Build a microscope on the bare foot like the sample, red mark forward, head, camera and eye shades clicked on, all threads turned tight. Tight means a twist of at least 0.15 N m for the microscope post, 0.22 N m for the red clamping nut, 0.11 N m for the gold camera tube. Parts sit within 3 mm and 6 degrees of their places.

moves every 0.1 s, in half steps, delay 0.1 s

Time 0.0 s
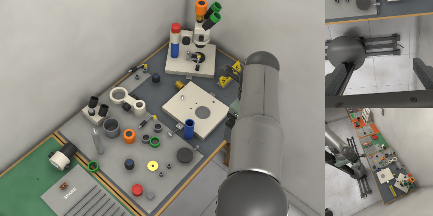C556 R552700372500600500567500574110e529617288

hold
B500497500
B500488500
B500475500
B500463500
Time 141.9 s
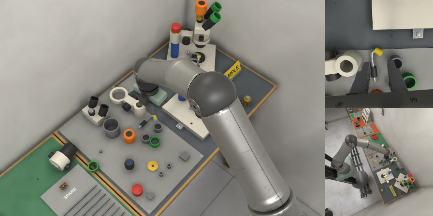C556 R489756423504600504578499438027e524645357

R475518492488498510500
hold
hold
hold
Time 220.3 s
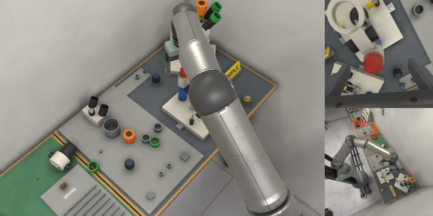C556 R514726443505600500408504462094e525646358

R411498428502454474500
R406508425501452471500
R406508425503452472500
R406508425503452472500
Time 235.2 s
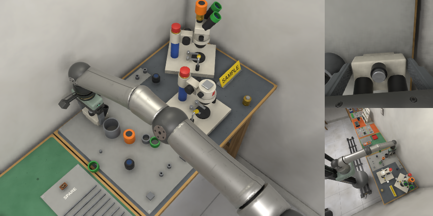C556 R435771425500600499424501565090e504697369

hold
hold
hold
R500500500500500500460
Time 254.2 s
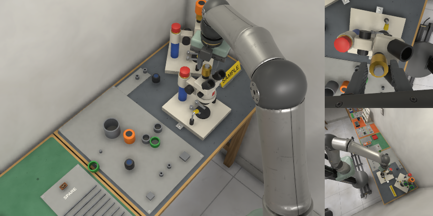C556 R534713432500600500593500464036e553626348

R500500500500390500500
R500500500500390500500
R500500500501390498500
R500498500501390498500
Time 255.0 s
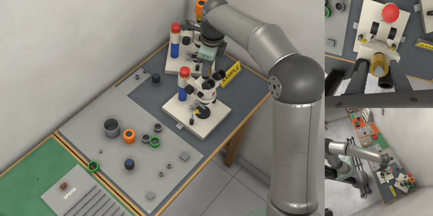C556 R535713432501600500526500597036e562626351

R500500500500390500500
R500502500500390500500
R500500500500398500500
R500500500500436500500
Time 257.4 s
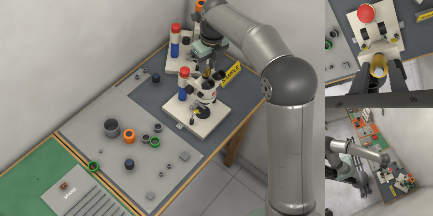C556 R534713432501600500588500548028e557626350

R500500500500610500500
R498500499500610500500
R498500499502610501500
R498500499500610500500
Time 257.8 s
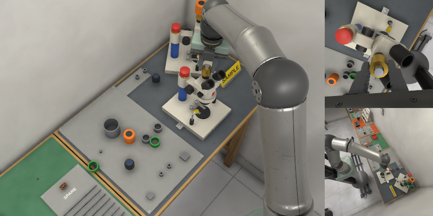C556 R534713432500600500594500467028e553626349

R500500500500610500500
R500500500499610502500e488502496
R500500500500610500500
R498500499500610500500
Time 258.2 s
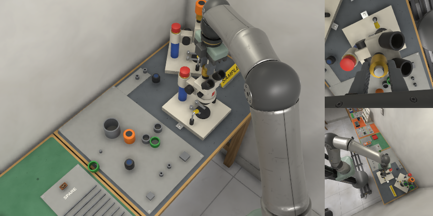C556 R534713432500600500539500408028e549626348

R498500499500610500500
R500500500500610500500
R500500500499610502500
R498500499500610500500
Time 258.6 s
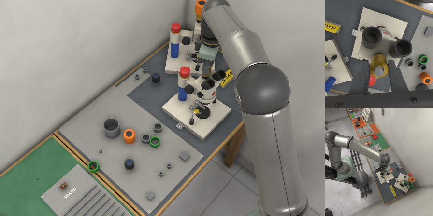C556 R534713432500600500457500410028e545627346

R498500499500610500500
R498500499500602500500
R500500500500564500500
hold
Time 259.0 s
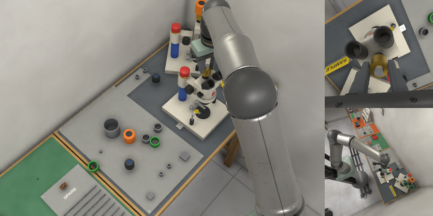C556 R534713432500600501407501464028e539628345

hold
hold
R499500502500500500510
R499500502500500500508
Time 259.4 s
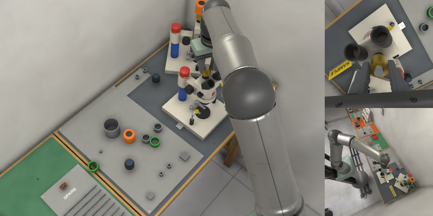C556 R534713432500600501405500468031e538629345

R500500500
hold
R500500500500486500500
R500500500500462500500
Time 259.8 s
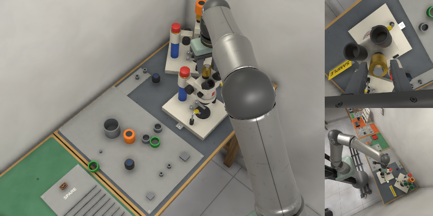C556 R534713432500600501406500467036e538629345

R500500500500434500500
R500500500500410500500
R500500500500396500500
R501500498500390500500
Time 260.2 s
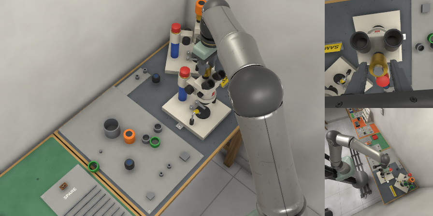C556 R534713432500600501437501422036e542628346

R501500498500390500500
R500500500500390500500
R500500500498390499500
R500500500498390499500
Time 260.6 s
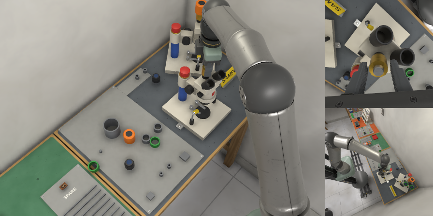C556 R534713432500600501516501401036e547626347

R500500500500390500500
R500498500500390500500
R500500500500390500500
R500502500500390500500
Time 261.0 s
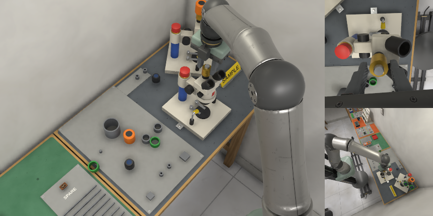C556 R534713432500600500584500446036e551626348

R502500501500390500500
R500500500500390500500
R500500500498390499500
R500500500498390499500
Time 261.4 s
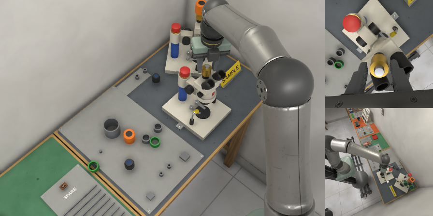C556 R534713432500600500596500526036e555626349

R499500502500390500500
R500500500500390500500
R501500498500390500500
R500500500500390500500
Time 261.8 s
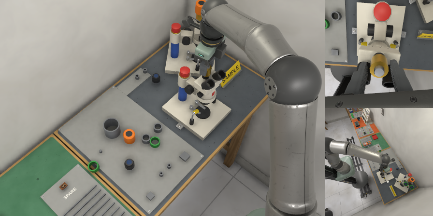C556 R534713432501600500545500589036e559626350

R500500500500390500500e526500506
R500500500500390500500
R502500501500390500500
R498500499500390500500
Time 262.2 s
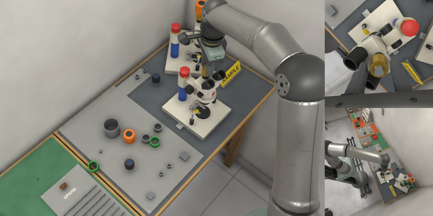C556 R534713432501600500464500593036e564626352

R500500500500416500500
R500500500500460500500
hold
hold
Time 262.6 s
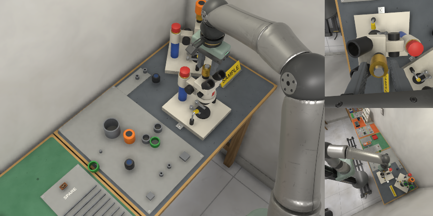C556 R534713432500600501424500565036e567626353

hold
R500500500500500500463
hold
hold
hold
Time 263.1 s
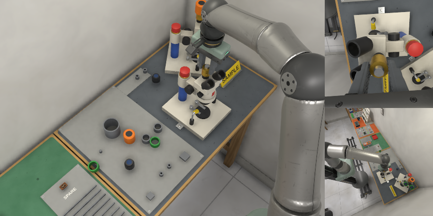C556 R534713432500600501424500565028e567626353

R500500500500514500500
R500500500500540500500
R500500500500566500500
R500500500500592500500
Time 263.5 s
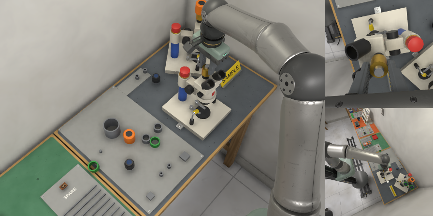C556 R534713432500600501439500579028e567626352

R502500501500606500500
R502500501500610500500
R500500500500610500500
R498500499500610500500
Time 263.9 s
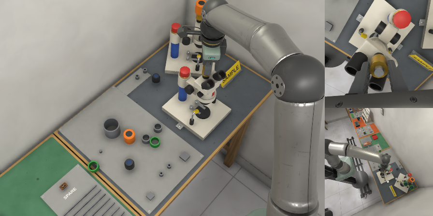C556 R534713432501600500513500599028e562626351

R498500499500610500500
R500500500500610500500
R501500498500610500500
R499500497500610500500
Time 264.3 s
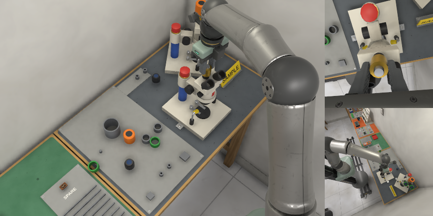C556 R534713432501600500583499556028e558626350

R498500499500610500500
R498500499499610502500
R498500499499610502500
R498500499500610500500
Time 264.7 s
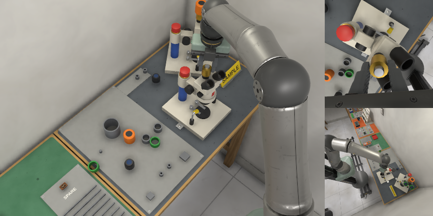C556 R534713432500600500597500477028e554626349

R498500499500610500500
R500500500502610501500
R500500500501610503500
R500500500499610502500
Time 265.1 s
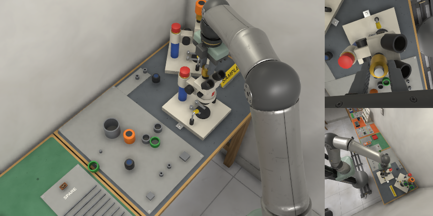C556 R534713432500600500548500412028e549626348

R498500499500610500500e487502495
R498500499500610500500
R500500500502610501500
R499500502500610500500
